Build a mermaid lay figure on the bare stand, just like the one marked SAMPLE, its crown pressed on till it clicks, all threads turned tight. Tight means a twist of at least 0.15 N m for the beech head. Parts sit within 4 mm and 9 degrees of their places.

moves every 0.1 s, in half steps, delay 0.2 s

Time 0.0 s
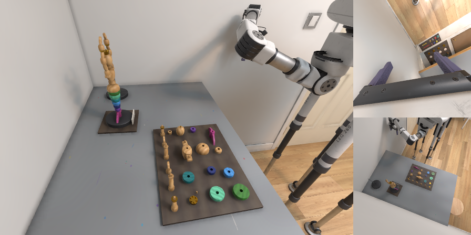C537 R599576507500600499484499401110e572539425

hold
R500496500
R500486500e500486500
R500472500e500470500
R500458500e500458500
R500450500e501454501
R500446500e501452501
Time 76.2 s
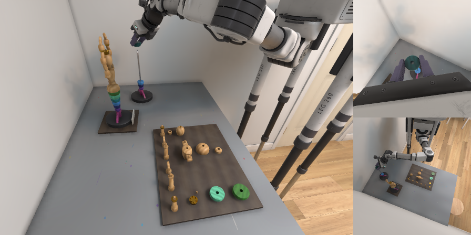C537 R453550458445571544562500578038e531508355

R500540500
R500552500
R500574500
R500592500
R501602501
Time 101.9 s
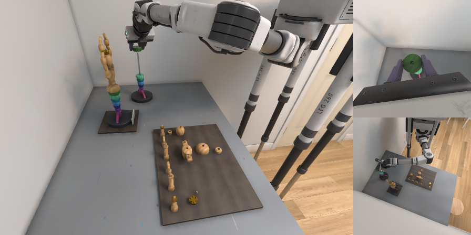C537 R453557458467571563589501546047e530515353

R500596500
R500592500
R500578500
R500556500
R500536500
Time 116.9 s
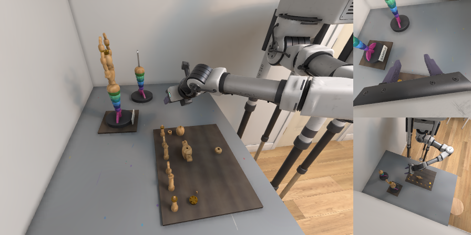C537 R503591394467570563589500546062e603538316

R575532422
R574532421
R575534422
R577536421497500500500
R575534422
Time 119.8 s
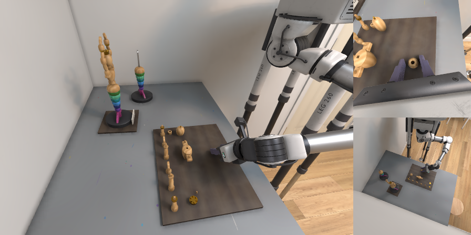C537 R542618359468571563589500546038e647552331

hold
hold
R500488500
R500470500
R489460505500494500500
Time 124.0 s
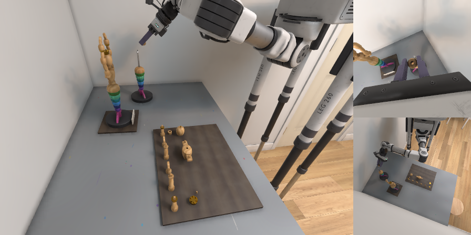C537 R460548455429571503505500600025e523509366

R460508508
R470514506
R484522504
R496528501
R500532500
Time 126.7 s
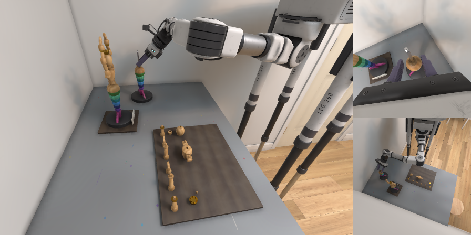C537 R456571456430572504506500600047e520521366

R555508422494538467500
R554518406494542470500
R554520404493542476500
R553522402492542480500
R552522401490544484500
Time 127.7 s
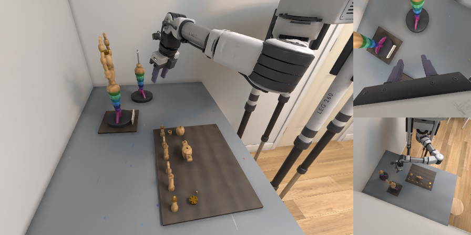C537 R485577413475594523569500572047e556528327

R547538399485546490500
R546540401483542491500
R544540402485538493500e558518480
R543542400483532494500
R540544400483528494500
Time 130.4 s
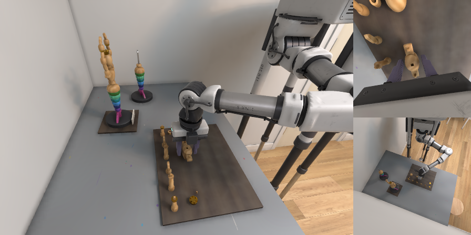C537 R513614350500600500598500518047e594541316

hold
R500500500500500500480
hold
hold
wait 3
R500496500
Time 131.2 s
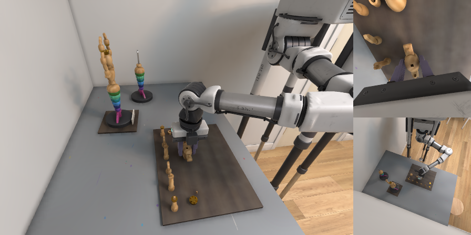C537 R513614350500600500598500518034e594541316

R500478500500500500493
R500458500
R496454507500496500500
R488458522500492500500
R474458545500490500500
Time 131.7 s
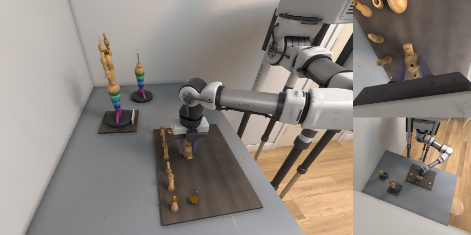C537 R513609350500600500598500518034e594538316

R462456567500488500500
R454454583500490500500
R451452588500490500500
R450452589500490500500
R450454589500492500500
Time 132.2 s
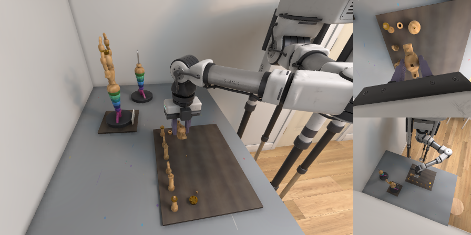C537 R504597365500600500596500527034e577532319

R449454591500492500500
R449454591501492499500e410484542
R450454589501492499500
R450454589501492501500
R450452589500492500500
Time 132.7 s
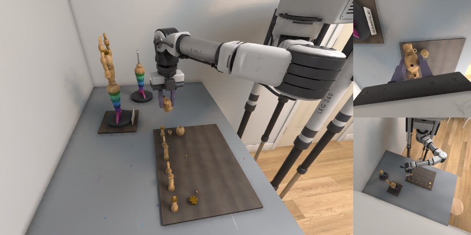C537 R491585389501600500594499535034e553526329

R450450587500492500500
R450450587500490500500
R449448585501490501500
R449446585501492501500
R450444584500494500500
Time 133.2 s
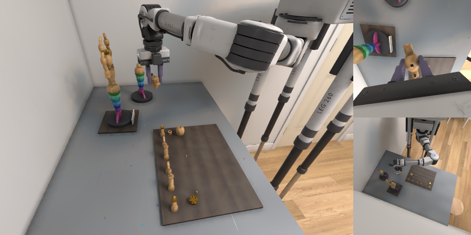C537 R477572412501600500590499543034e533518347

R450444584499494501500
R449444582499494501500
R449446582500496500500
R449446582501496501500
R453450575
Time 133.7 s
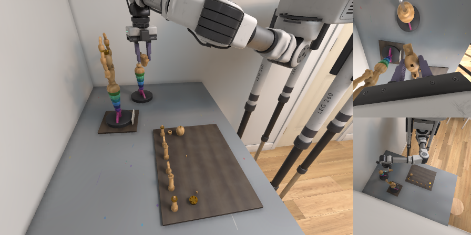C537 R463556434501600500588500548034e520511371

R459456564499498501500
R471472545
R484484527
R493492510
hold
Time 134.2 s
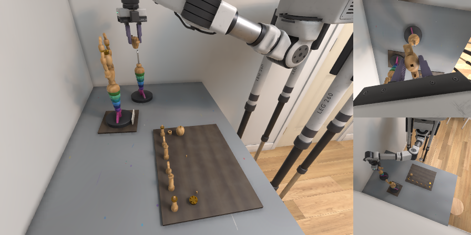C537 R453546451501600500587500549034e515507391

hold
hold
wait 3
R504500513500498500500
R508502523
R508506523
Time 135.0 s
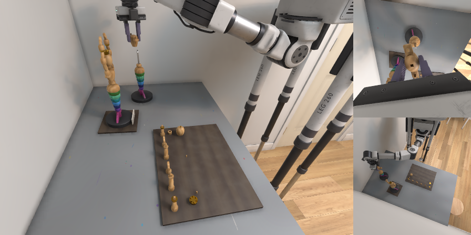C537 R453545452500600500587500550034e515507391

R505510517
R503518509
R501524504
R500528500
R500528500
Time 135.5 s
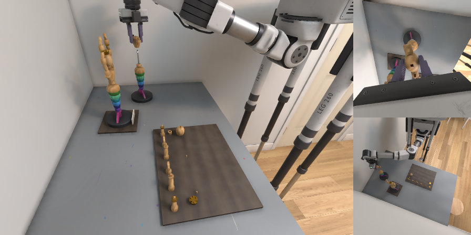C537 R454549456500600500586500550034e514509393

R501526499503500500500
R501522499
R500514500
hold
hold
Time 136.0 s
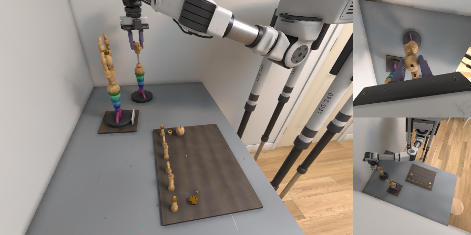C537 R454554456500600501586500550034e514511391

hold
R500518500
R500536500
R500548500
R500546500
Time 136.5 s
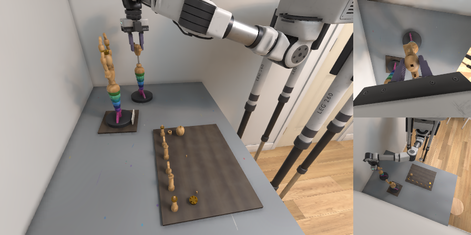C537 R454559456500600501587500550034e513513390

R500538500
R500528500
R500514500
hold
hold
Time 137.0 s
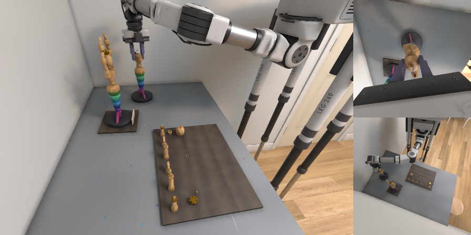C537 R454567456500600501586500550034e513517389

R500502500499500499513
hold
hold
hold
hold
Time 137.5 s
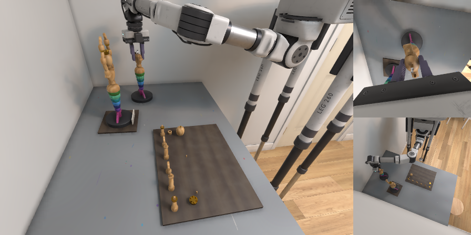C537 R454567456500600500586500550034e513517389

hold
R500496500
R500480500
R502462496500498500500
R512460483500488500500
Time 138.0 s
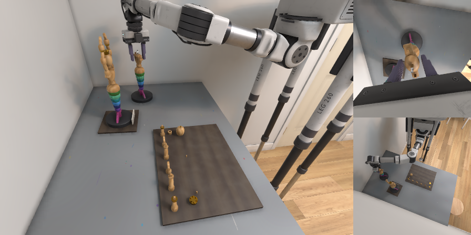C537 R454566456500600500586500550047e513517389

R523470464500476500500
R538482436500466500500
R551490415500460500500
R559502405500456500500
R560514404500456500500
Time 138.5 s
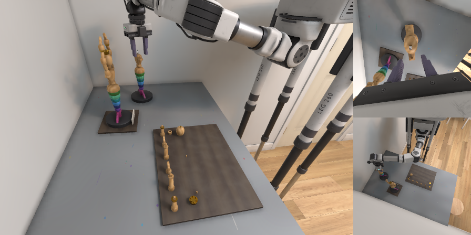C537 R462559444500600500573500569047e518511375

R557528404501456499500
R554538406501456499500
R550550411500456497500e558518416
R546560415500458497500
R544568419500460500500
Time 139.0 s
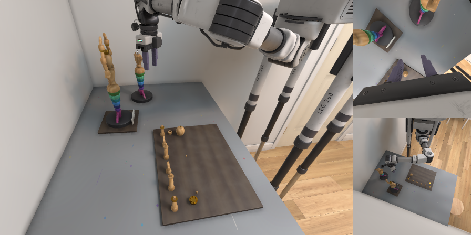C537 R477567419499600500540500592047e533511350

R541572422500462500500
R540576426500466500500
R538580427500468497500
R538580427499470499500
R537580429500470500500
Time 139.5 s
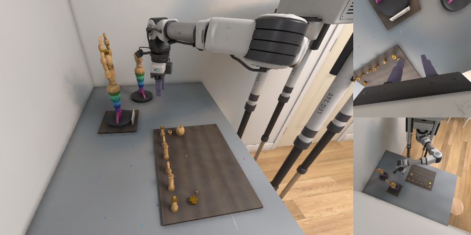C537 R488587399500600500507500600047e548518334

R535576433500474500500
R531568440500478500500
R522550457500484500500
R515530475500490500500
R509514489
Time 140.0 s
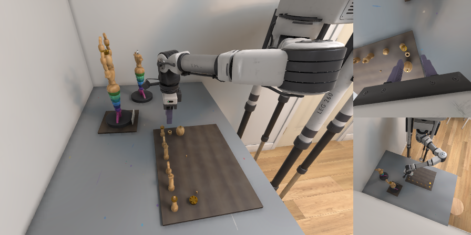C537 R496604383500600500486500599047e560525326

R503504494
hold
hold
hold
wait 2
R499516499500500500482
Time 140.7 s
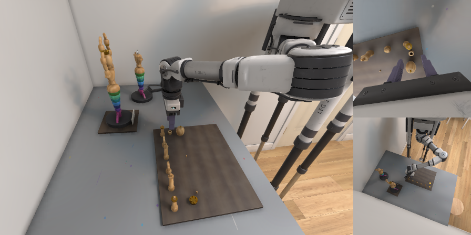C537 R497607381500600500483500599047e563526324

R499534496
R499546496499500499500
R500546497
R500538500
R500528500
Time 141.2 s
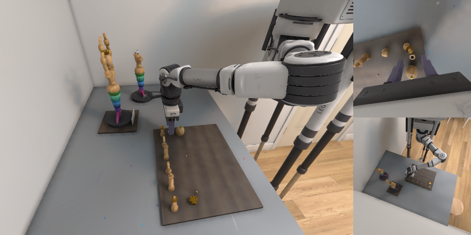C537 R497615380501600500483500599036e561531324

R500516500
R500506500
hold
hold
R500500500500500500480
hold
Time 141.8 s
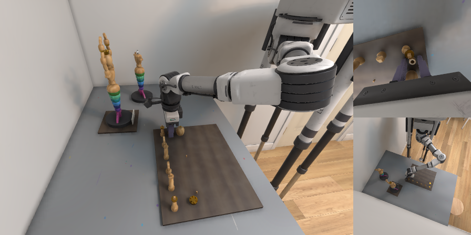C537 R497619380501600500483500599029e560533324

hold
hold
hold
hold
R500488500
R500466500
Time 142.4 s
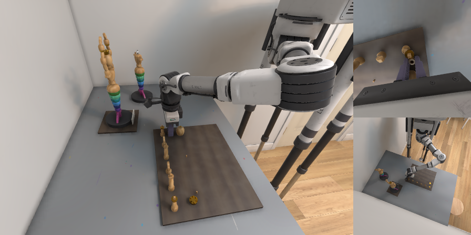C537 R497619380501600500483500599016e560533324

R499436501
R499412501
R497396506500500500500e514450500
R494390514e506452506
R487390524
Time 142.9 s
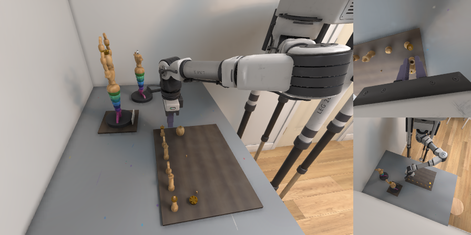C537 R497601381500600500483500599016e563523324

R482394534
R476402545
R470410559
R465420570
R460434580
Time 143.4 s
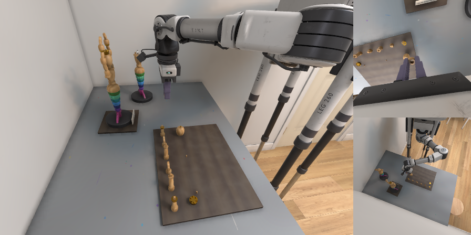C537 R492576389500600500483500599016e560513329

R456446590e424496556
R454456594e418512562
R453464595e422506569
R450466595
R448466597
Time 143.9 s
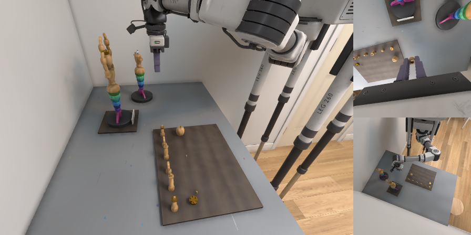C537 R480560414500600500483500599016e538508347

R447468595
R446472594500500500500
R443478594
R441484592
R444488587
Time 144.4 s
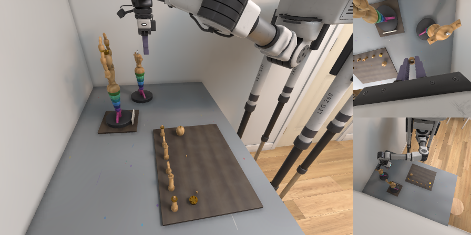C537 R465552439501600500483500599016e522505372

R456494570
R469498546
R483500522
R493500507
hold
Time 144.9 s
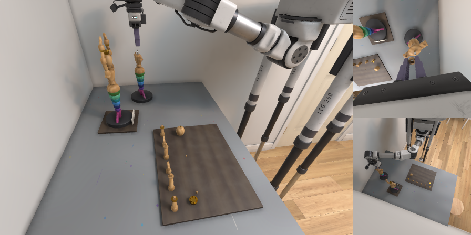C537 R455550455500600500483500599016e516506391

hold
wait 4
R497506506
R496512510
R497522508
R497528503
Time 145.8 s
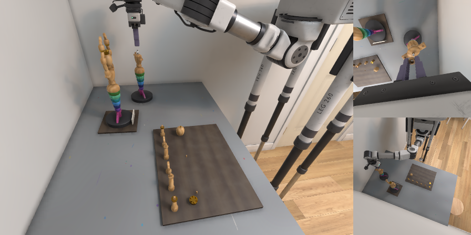C537 R455551456500600500483500599016e515507392

R500532500
R500532500
R500530500
R500526500
R500516500
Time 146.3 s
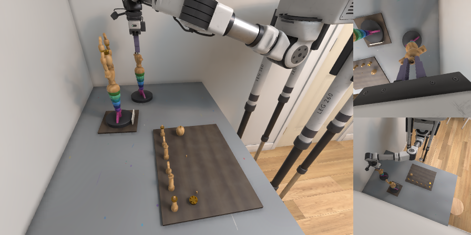C537 R454559457500600500483500599016e514510391

hold
hold
R500502500500500500530
hold
hold
hold
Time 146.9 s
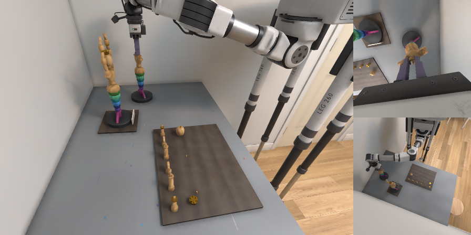C537 R454561457500600500483500599017e514511390

hold
hold
R501490499
R500472497
R509458495
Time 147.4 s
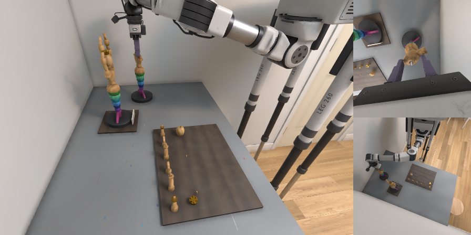C537 R454560457500600500483500599046e514511390

R526452486
R547460468
R568474446
R576496429
R572518419
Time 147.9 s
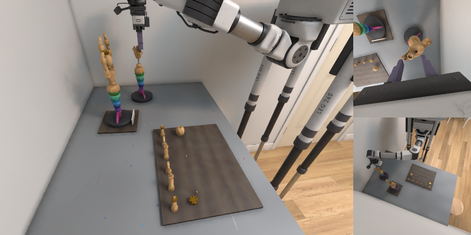C537 R463551451499600500483500599046e519505381

R564536416
R557548415e544522405
R551556415
R547562416
R543566417
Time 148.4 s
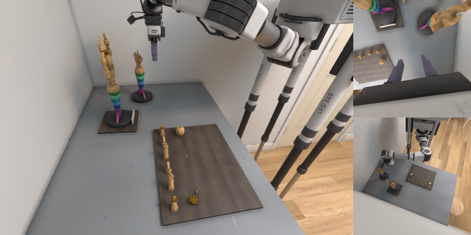C537 R480561429500600500483500599046e530507355

R543566420
R543568420500500500500
R541568422
R543570420
R541570422
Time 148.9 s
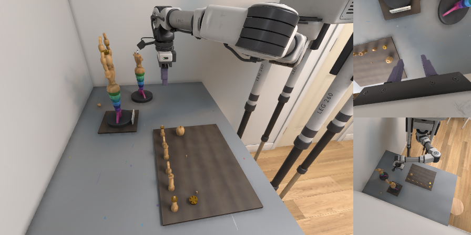C537 R490577410500600500483500599046e542513340

R541570422
R544568422
R543564426
R541560433
R532548447
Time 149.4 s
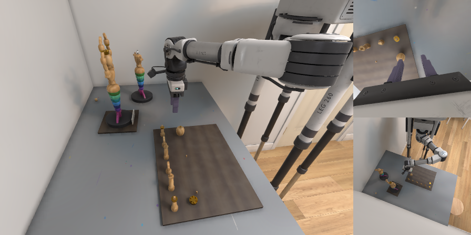C537 R503597387500600500483500599046e564523324

R522530465
R510514482e520512492
R504506493
hold
hold
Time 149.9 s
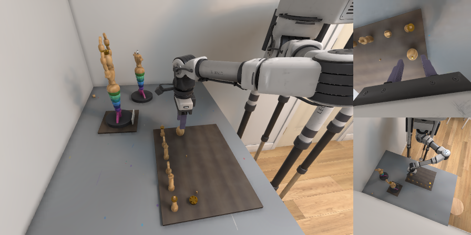C537 R508605379500600500483500599046e572527320

hold
hold
hold
hold
hold
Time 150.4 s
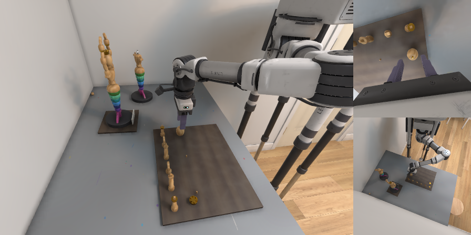C537 R508605379500600500483500599046e572527320

hold
hold
R500518500
R499538501
R499548501
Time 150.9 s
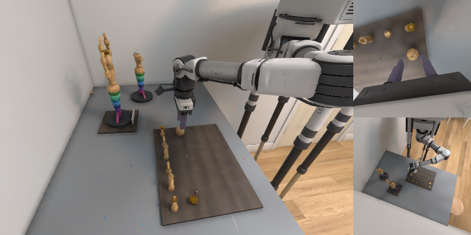C537 R508606379500600500483500599046e572528320

R501548501
R501540501
R501530501
R500516500
R500506500
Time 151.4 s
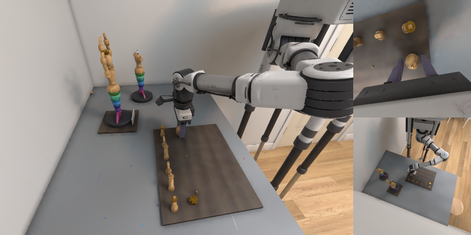C537 R508617379500600500483500599046e570534320

hold
R500500500
R500496500
R500478500
R499456499500498500500
R496430498500490500500
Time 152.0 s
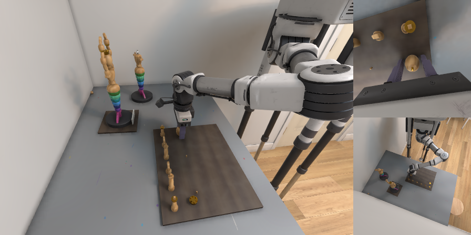C537 R508617379500600500483500599046e570533320

R493410501500476500500
R479402504500456500500
R465402506500442500500
R455406508501436499500
R452412507501440499500
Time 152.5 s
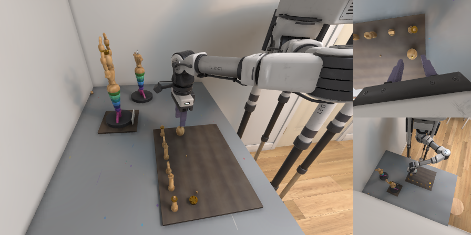C537 R505596380500600500461500592046e570521322

R462432506500454500500
R474454505500470500500
R487478501500486500500
hold
R500500500500500500500
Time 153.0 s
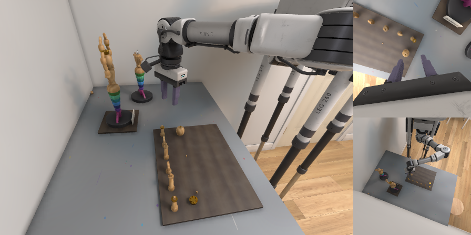C537 R495578381500600500427500568046e565512326

hold
B500500499
B500499491
B500496476
B499493459
B499491446
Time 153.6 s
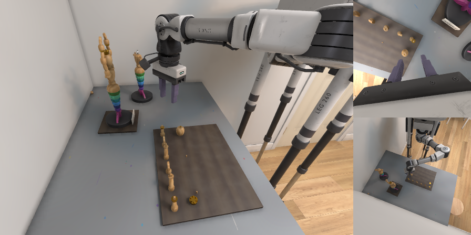C537 R494578384500600500427500569046e562512329

B498491437
B498490434
B499490436
B499492444
B499494456
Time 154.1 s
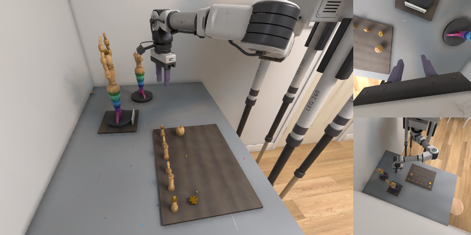C537 R487578423500600500444500583046e541512357

B499496472
B500498488
hold
hold
hold
